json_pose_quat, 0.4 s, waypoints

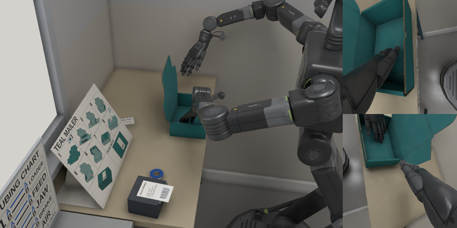R 508 -401 977, -14 -20 -97, 58 78 -24, 28, tips 55 104 75, 26 141 101, 4 154 102, -18 145 97, -39 120 89. L 432 -56 843, -22 26 -94, -59 73 34, 31, tips 55 -104 74, 26 -143 97, 5 -157 97, -17 -144 98, -40 -123 85. Base. Camera 172 1255 1901, 23 -78 -59, -96 -29 1
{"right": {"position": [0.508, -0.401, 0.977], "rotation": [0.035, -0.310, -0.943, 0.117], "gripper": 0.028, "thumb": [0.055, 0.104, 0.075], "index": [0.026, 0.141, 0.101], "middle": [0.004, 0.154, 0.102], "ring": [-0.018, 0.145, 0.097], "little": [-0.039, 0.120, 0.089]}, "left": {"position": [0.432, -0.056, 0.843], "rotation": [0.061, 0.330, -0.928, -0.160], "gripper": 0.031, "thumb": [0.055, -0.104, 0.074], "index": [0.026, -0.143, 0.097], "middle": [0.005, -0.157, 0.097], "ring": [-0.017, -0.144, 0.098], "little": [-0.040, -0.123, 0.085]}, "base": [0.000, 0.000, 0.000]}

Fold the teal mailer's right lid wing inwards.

{"right": {"position": [0.542, -0.339, 0.987], "rotation": [-0.016, -0.305, -0.952, -0.016], "gripper": 0.029, "index": [0.027, 0.144, 0.097], "ring": [-0.018, 0.145, 0.098], "little": [-0.040, 0.122, 0.086]}, "left": {"position": [0.432, -0.042, 0.830], "rotation": [0.081, 0.348, -0.910, -0.209], "gripper": 0.016, "index": [0.026, -0.144, 0.096], "middle": [-0.011, -0.128, 0.121], "ring": [-0.016, -0.144, 0.098]}}
